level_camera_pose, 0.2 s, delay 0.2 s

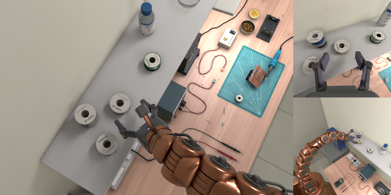R -41 779 203, -52 59 62, 77 0 64, 74. Camera 1366, 0 95 30, 100 0 0
R490695301448559562577500564074

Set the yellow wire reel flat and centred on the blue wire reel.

R487697303448559562577500564074
